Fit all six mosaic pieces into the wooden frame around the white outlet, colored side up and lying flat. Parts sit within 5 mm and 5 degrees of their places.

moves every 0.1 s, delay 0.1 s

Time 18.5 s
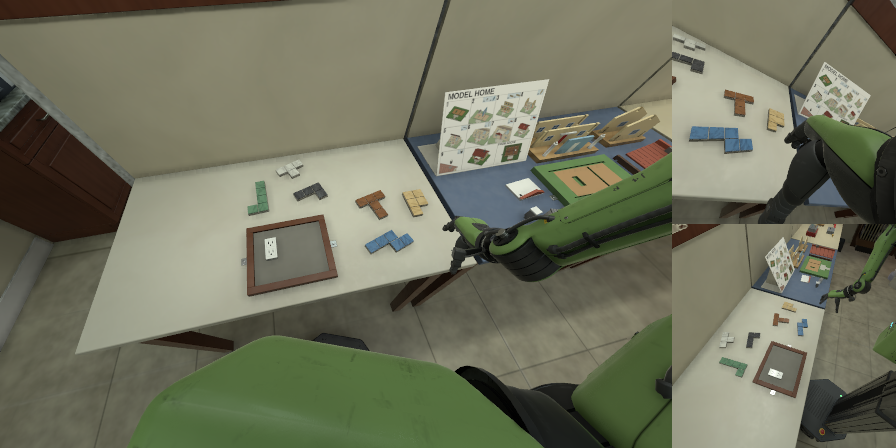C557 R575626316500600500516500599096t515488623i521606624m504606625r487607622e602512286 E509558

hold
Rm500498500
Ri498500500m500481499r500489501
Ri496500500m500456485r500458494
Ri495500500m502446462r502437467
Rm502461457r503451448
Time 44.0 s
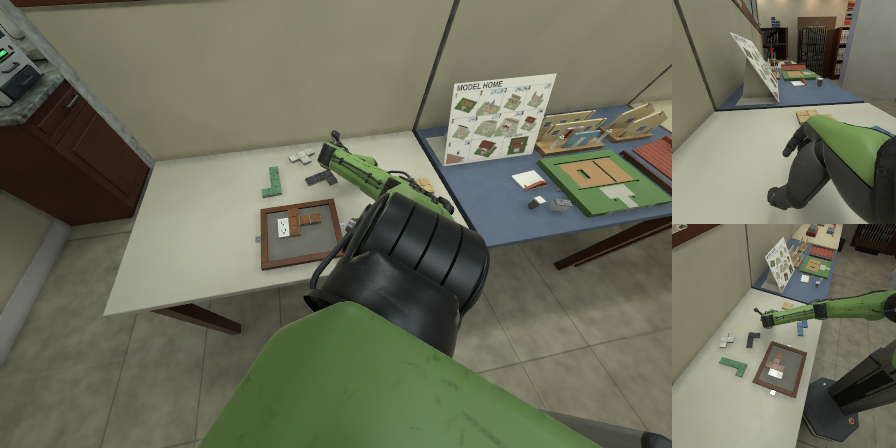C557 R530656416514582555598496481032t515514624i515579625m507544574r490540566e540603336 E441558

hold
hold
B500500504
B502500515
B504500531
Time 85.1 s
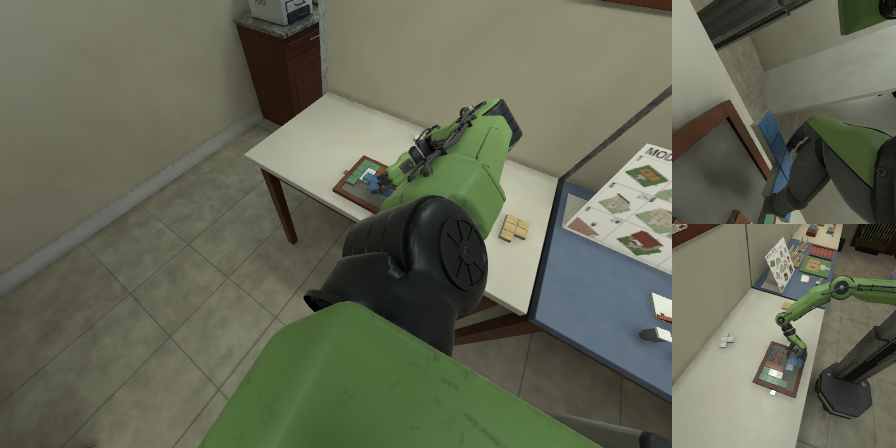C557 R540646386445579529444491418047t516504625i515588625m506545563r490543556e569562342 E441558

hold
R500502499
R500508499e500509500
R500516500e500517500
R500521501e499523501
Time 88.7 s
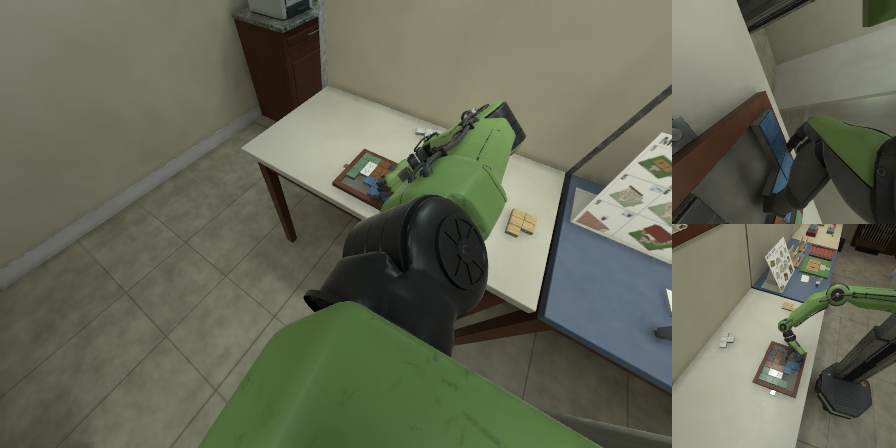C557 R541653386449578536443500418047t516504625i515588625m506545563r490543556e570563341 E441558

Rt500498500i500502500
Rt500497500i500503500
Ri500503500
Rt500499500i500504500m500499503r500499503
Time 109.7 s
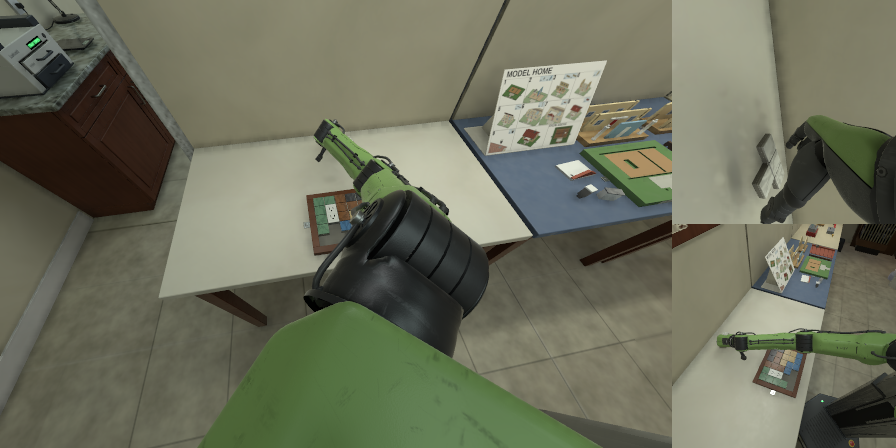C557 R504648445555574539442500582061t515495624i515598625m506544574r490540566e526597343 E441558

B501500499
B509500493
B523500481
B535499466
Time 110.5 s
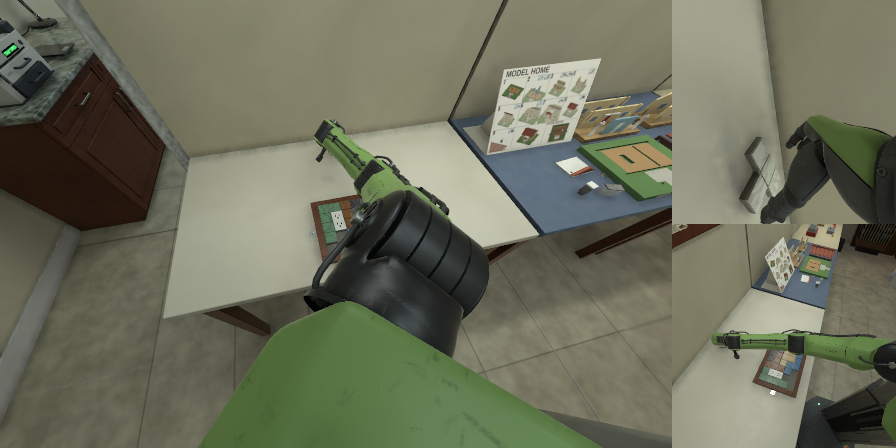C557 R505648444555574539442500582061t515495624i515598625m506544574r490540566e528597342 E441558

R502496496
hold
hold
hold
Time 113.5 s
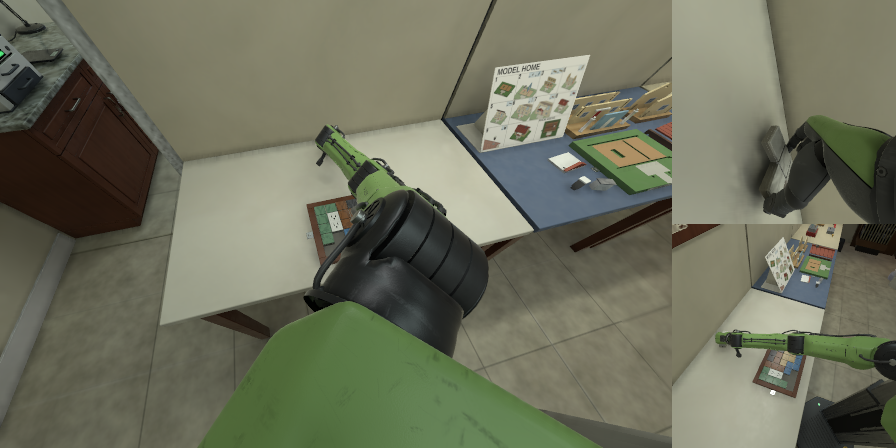C557 R503653445553575540441499581047t515504625i515588625m506544568r490540560e524597343 E441558

R515475505516482499500
R518483502516475500500m500500497
R518487497512471500500m500501498r500501499
R517490492507471499500
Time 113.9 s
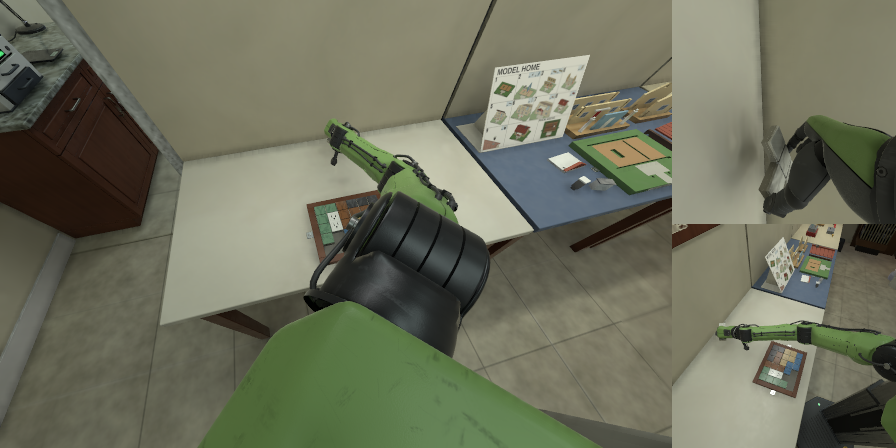C557 R509642448542564564424485564047t515504625i515588625m506544565r490541557e543594341 E441558

R517492489503472498500
R519495487499473497500
R522497486497474497500
R523499483495475496500
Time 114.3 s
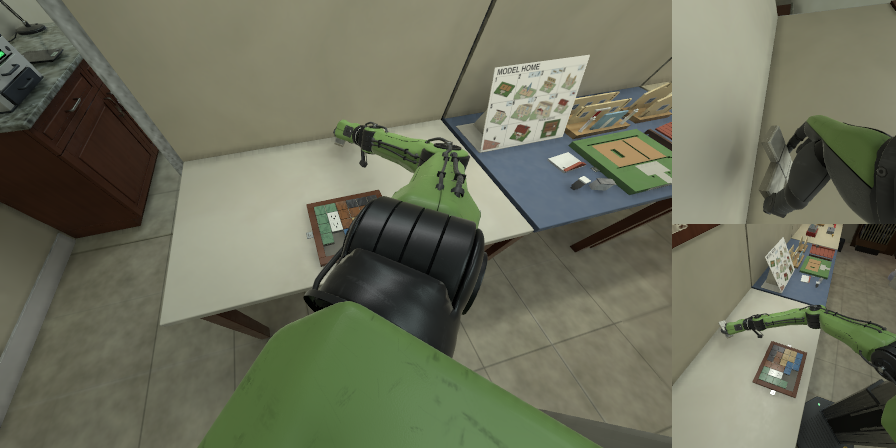C557 R514639445514560579405485528047t515504625i515588625m506545563r490542556e559582341 E441558

R525499480494476495500
R526500475494476495500
R527501471494476495500
R530504464494475495500
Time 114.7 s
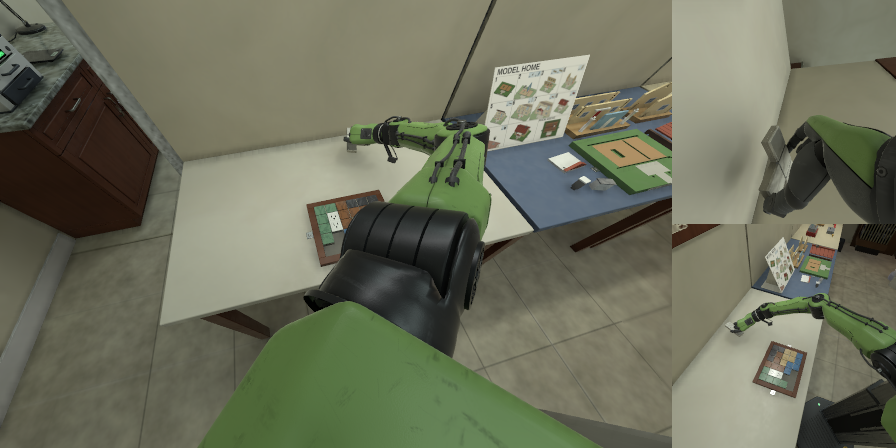C557 R523639437490565575400492495047t515504625i514588625m506545563r490542556e564572343 E441558

R532506456493474495500
R535509449493474496500
R536510445493474496500
R533510449494478497500
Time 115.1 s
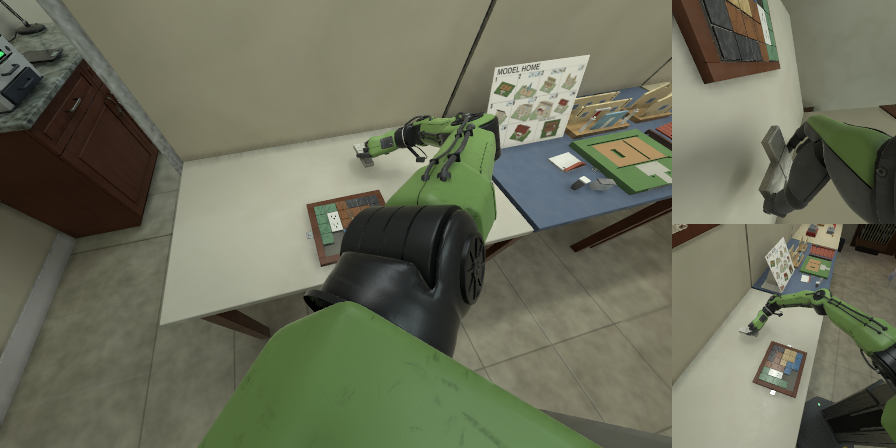C557 R534642419469573561409496460047t515504625i514588625m506545563r490542556e567568342 E441558

R527508458495484498500
R518505472496491499500
R509502487498496499500t499530497m500500499r499501499
hold
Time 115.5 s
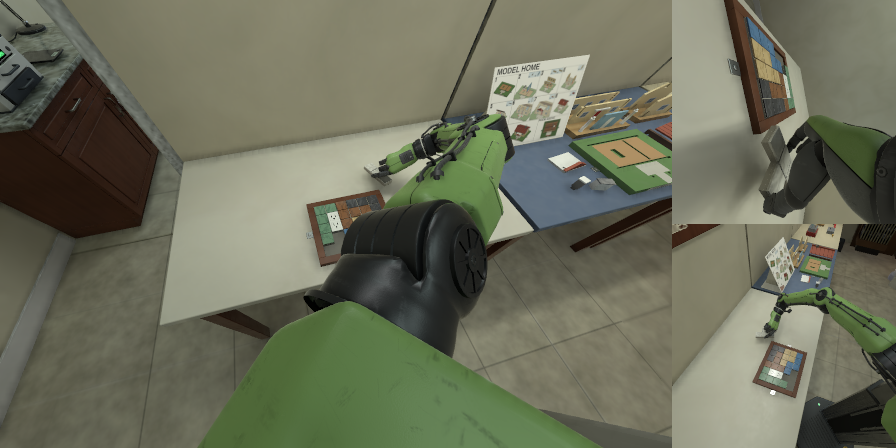C557 R545646402458578547421494439047t515504625i514588625m506545563r490542556e570568340 E441558

hold
hold
hold
B496500505
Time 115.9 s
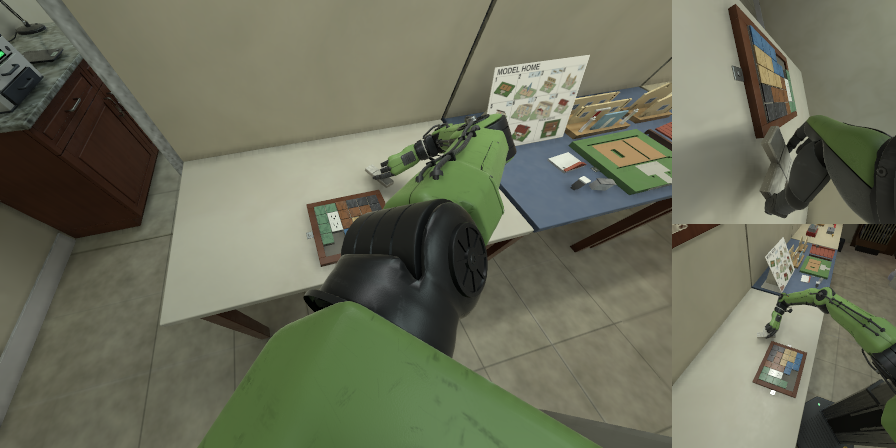C557 R546646401458578546421494439047t514504625i514588625m506545562r489543555e570567340 E441558

Rt502530497i503470496 B485500519
R500499499 B470499538
B459498552
R501498497 B457498554
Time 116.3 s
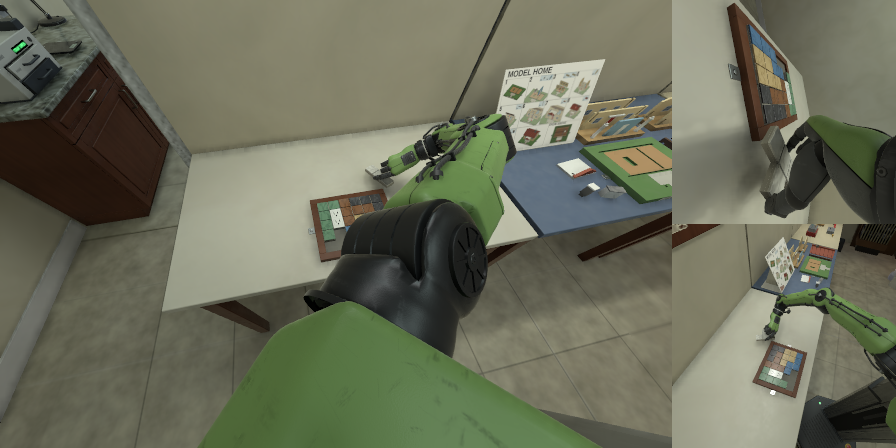C557 R546646401458578546421494439047t514504625i515588626m506545562r489543555e571567339 E441558

B464499544
R499500501500500500500 B479499526
B490500512
R499500501 B492500508
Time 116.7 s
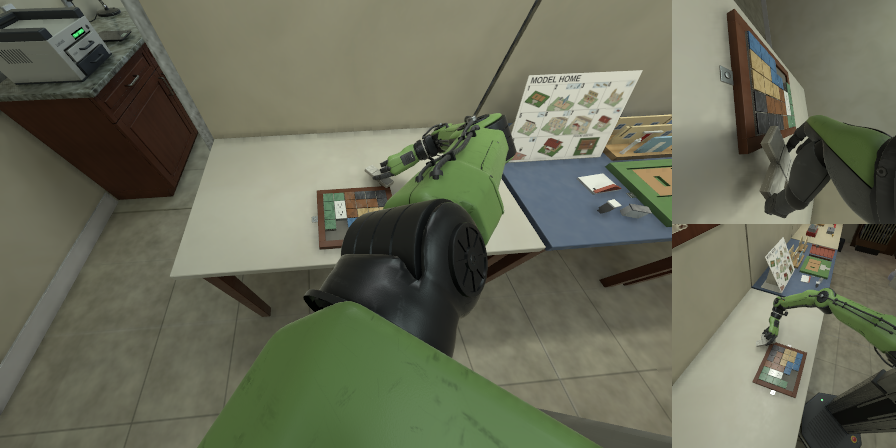C557 R545646401458578546421494438047t514504625i515588626m506545562r489543555e569568340 E440558

Rt503530497 B485500516
B475499527
R502499498 B466499536
R500499499 B458498544
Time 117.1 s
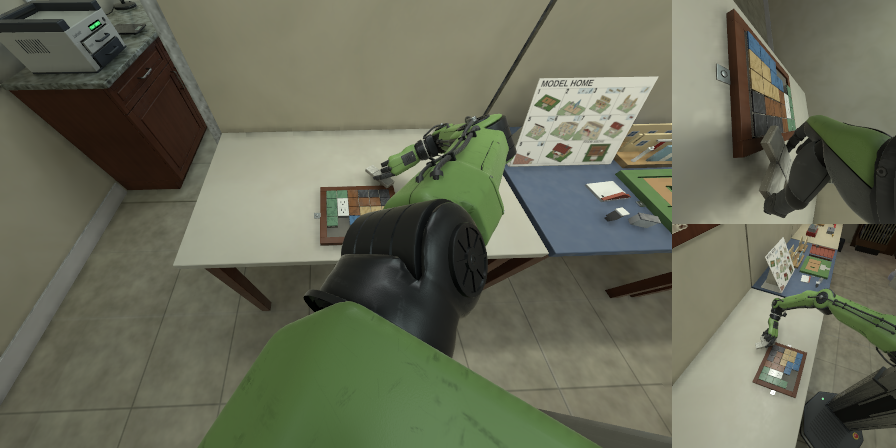C557 R546646401458578546421494438047t515504625i515588626m506545562r489543555e570568340 E441558

B452498552
R498499500 B445497561
B440496566
B435495571
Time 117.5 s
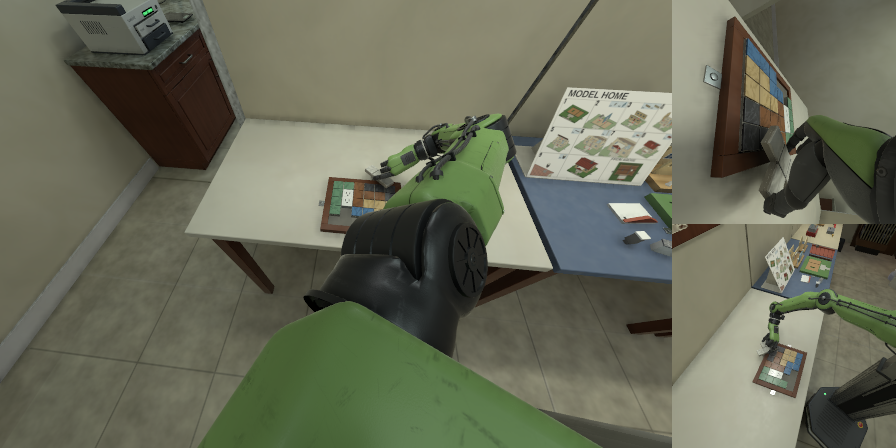C557 R545646401458578546421494438047t515504625i515588626m506545562r489543555e571567340 E441558

B430495574
B427495576
B426495579
R500500500 B425494581
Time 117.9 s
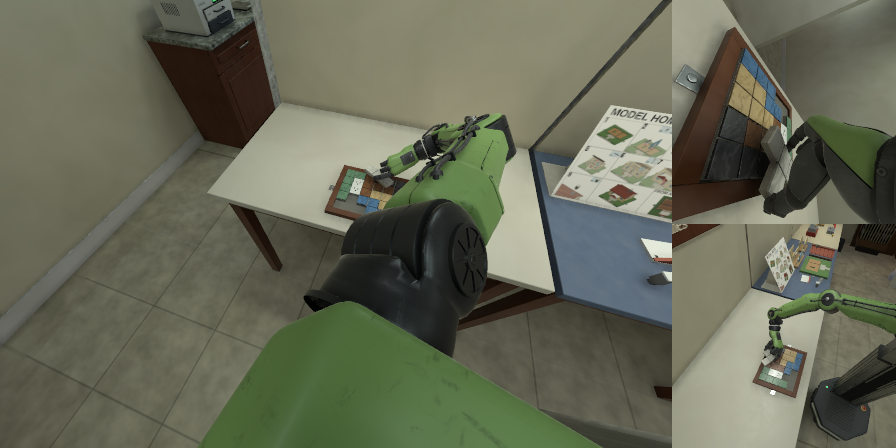C557 R545646401458578546421494438047t515504625i515588626m506545562r489543555e570567340 E441558

B424494582
B425494579
R501499500 B428495576
B430495574
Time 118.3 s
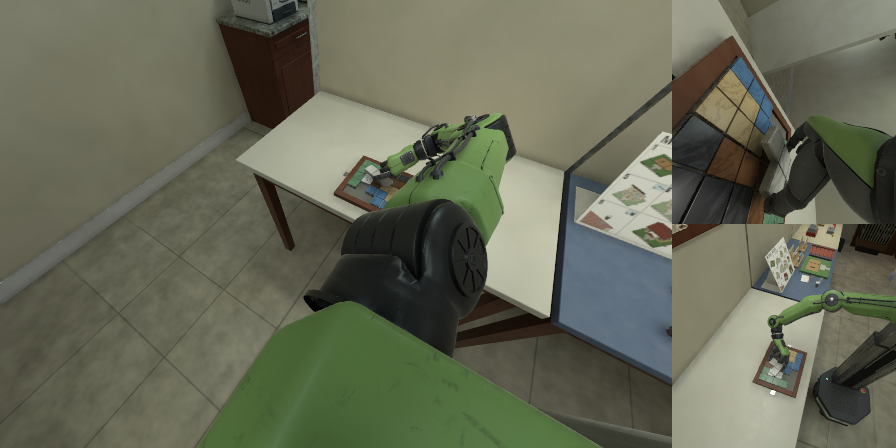C557 R545646401458578546421494438047t515504625i515588626m506545562r489543555e570567340 E441558

B435495570
B439496565
B446496558
R501500500 B453497550
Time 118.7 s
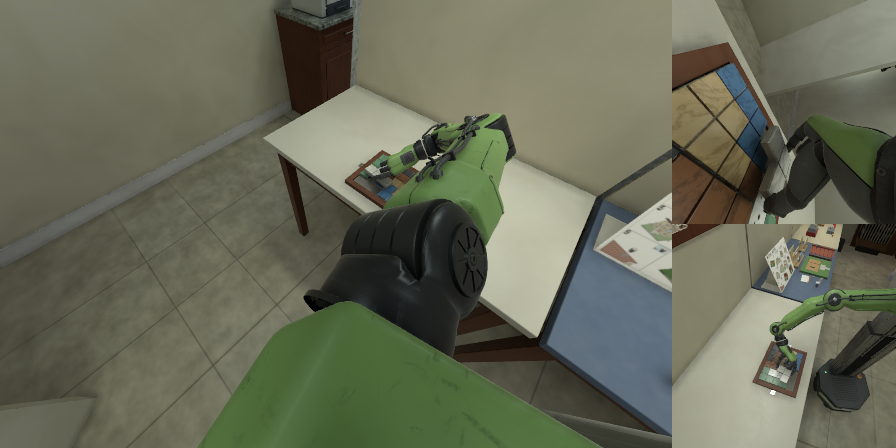C557 R545646401458578546421494438047t515504625i515588626m506545562r489543555e570567340 E441558

B460497543
B467498533
Rt503530497 B475498525
R500500500 B483499515
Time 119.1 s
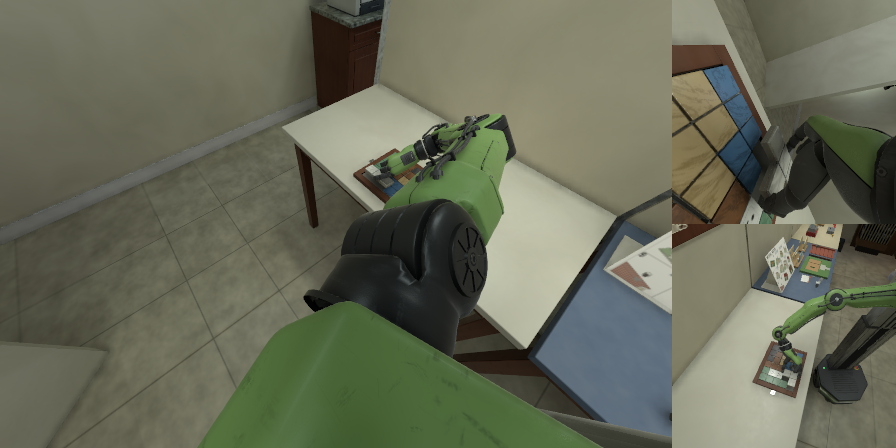C557 R545646401458578546421494438047t516504625i515588626m506545562r489543555e570567340 E441558

R501500500 B492499507
hold
hold
hold
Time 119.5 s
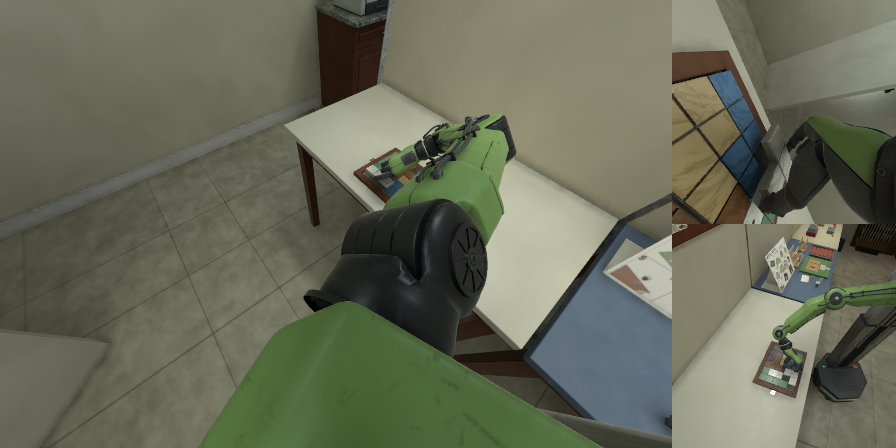C557 R546646401458578546421495439047t517504625i515588626m506545562r489543555e570568340 E441558

hold
hold
hold
hold
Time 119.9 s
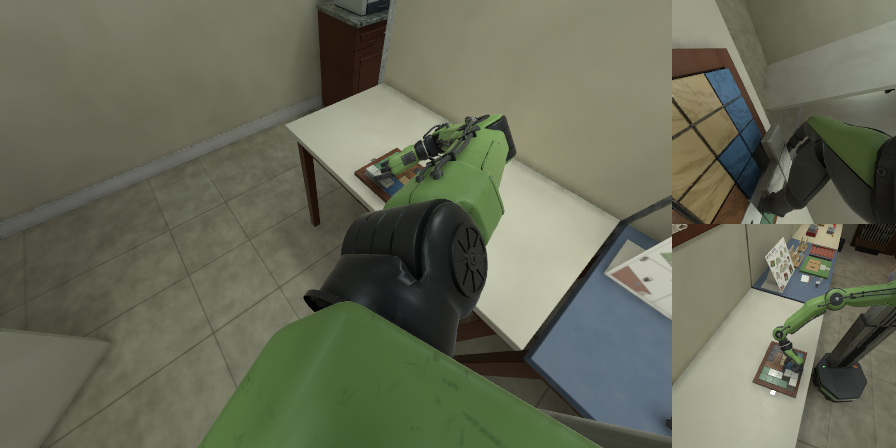C557 R546646401458578546421495439047t517504625i515588626m506545562r489543555e570568340 E441558

hold
Rt500530497i502471496
hold
B503500500
B513500500
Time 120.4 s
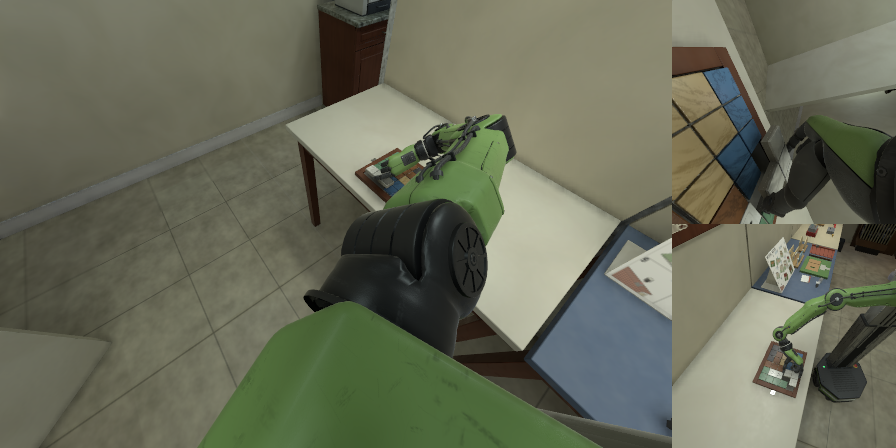C557 R546646401458578546421495439047t516504625i515588626m506545562r489543555e570568340 E441558

B527500501
B535500505
B531501509
hold
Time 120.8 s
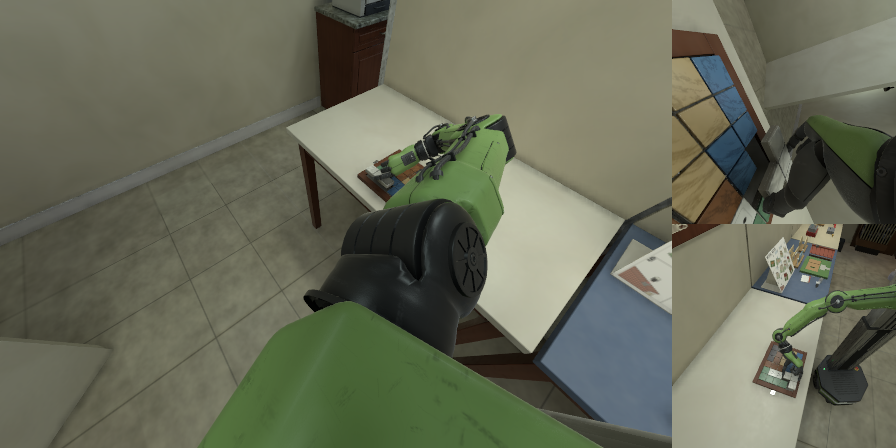C557 R545646401458578546421494439047t516504625i515588626m506545562r489543555e569568340 E440558

hold
hold
hold
hold
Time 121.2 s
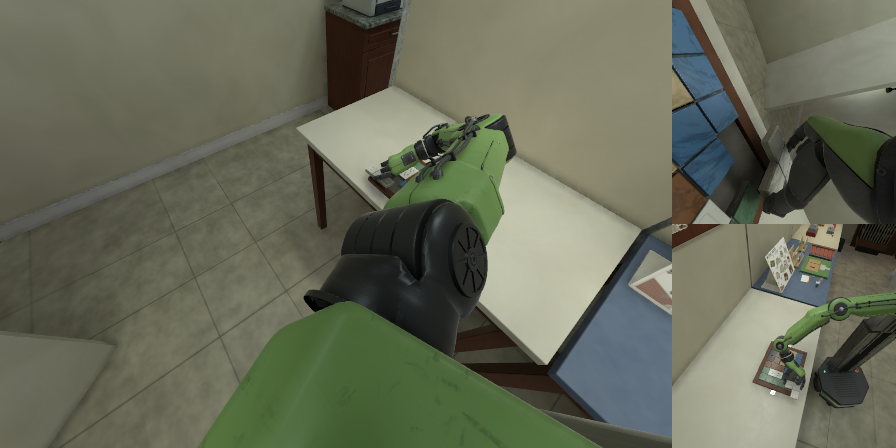C557 R546646401458578546421495439047t516504625i516588626m506545562r489543555e570568340 E441558

hold
hold
hold
hold
